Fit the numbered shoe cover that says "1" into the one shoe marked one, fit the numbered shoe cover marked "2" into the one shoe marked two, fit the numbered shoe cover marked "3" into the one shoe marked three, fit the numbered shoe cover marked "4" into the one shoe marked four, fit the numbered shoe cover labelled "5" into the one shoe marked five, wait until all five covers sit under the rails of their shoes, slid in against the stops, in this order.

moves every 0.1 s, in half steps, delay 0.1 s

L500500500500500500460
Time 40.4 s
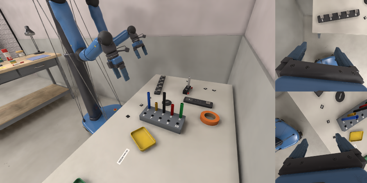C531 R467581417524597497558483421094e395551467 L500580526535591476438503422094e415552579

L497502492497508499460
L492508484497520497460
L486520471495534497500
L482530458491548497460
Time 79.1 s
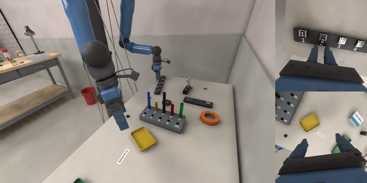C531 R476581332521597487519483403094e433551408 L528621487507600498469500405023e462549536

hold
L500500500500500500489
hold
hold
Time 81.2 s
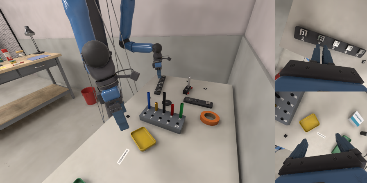C531 R476581332521597487519483403094e433551408 L530614483507599492495492400012e462549536

L487476473486428515500
L488480470487426519500
L488482470488424521500
L490486470491426522500
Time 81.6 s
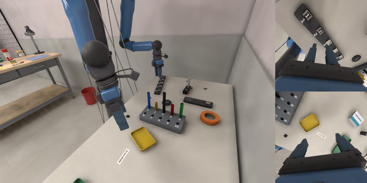C531 R476581332521597487519483403094e433551408 L527609476500599483558486419032e463549535

L490488470492426526500
L488488470494426527500
L490488470497426528500
L490492470499426530500
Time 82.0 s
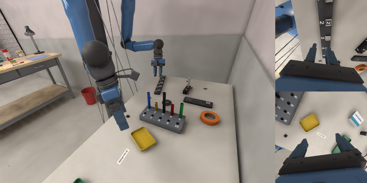C531 R476581332521597487519483403094e433551408 L525606470492597477591498458032e467551533

L490494470502428531500
L489492468504430532500
L490494470505430534500
L492496469508430535500
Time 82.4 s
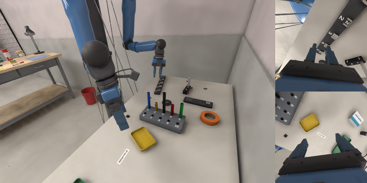C531 R476581332521597487519483403094e433551408 L522605463482595473597522512032e471552530

L490496470513430538500
L490496470515432539500
L492498469517434539500
L492500469522436539500
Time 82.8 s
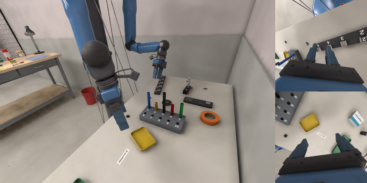C531 R476581332521597487519483403094e433551408 L520605456469591471567542561032e477554525

L490502470526436540500
L492504469528438539500
L492504471532440540500
L491508472537442540500
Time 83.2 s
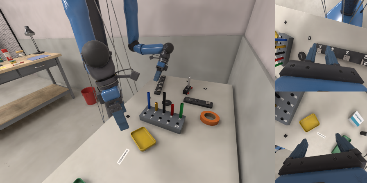C531 R476581332521597487519483403094e433551408 L518606448454585474510535593032e485554519

L491512472537446540500
L494514477535456535500
L497516484533468529500
L496514489524478521500
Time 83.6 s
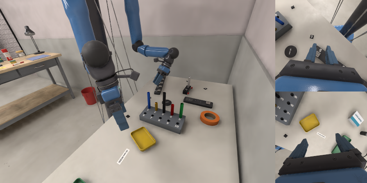C531 R476581332521597487519483403094e433551408 L517609444442578479477510597032e493554511

L498512494515488512500
L499510498509494508500
L500508500504498505500
L500504500
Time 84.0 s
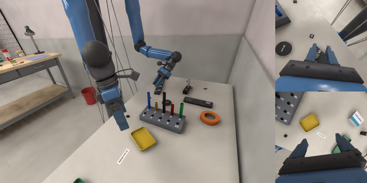C531 R476581332521597487519483403094e433551408 L516611443437575481471500596032e496554508

hold
hold
B500500495
B500500481
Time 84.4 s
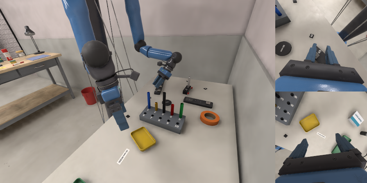C531 R476581331521597487518483403094e432551408 L516611443437575481472500596032e496554508

B500500464
B500500452
B500500449
B500500455
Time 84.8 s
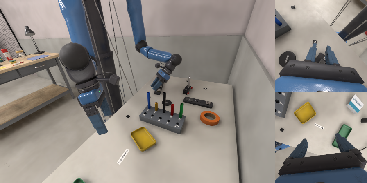C531 R455581328519597484505483402094e422551409 L510611433435575490485500599032e499554500

B500500469
B500500487
hold
hold
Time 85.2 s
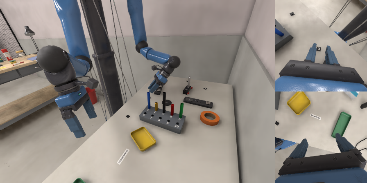C531 R446581327518597483500483401094e418551410 L506611429435575494490500600032e499554497

hold
hold
hold
hold
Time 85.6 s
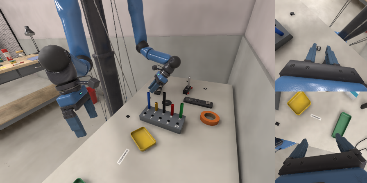C531 R446581327518597483500483401094e418551410 L507611429435575494490500600032e499554497

hold
hold
L497510499
L495520497
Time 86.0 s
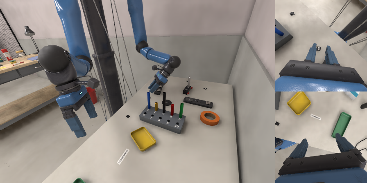C531 R446581327518597483500483401094e418551410 L506612429435575494490500600032e499554497

L492526494
L492530494
L492530496
L495526497500498500500
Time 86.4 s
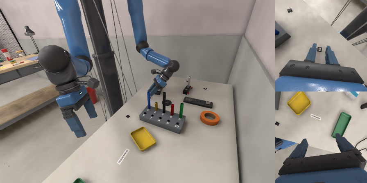C531 R446581327518597483500483401094e418551410 L505619428435575494490500600032e500554495

L497520499
L499516498
L500510500
L500506500
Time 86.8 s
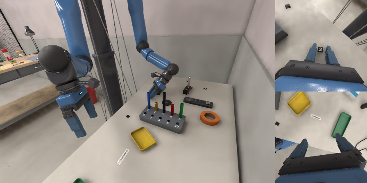C531 R446581327518597483500483401094e418551410 L504623427434575493490500599032e501553495

hold
hold
L500502500500500500468
hold
hold
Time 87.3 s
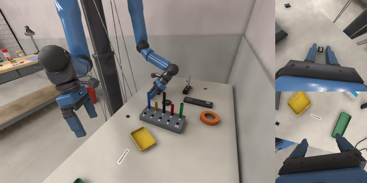C531 R446581327518597483500483402094e418551410 L504623427434575493490500599032e501553494

hold
hold
hold
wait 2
L500496500496500495500
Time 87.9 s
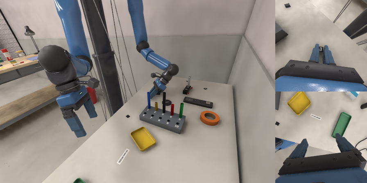C531 R446581327518597483500483401094e418551410 L504623427434575493490500599017e501553494

L501488502491502492500
L500480506485508488500
L501476510479514482500
L505476515474522473500
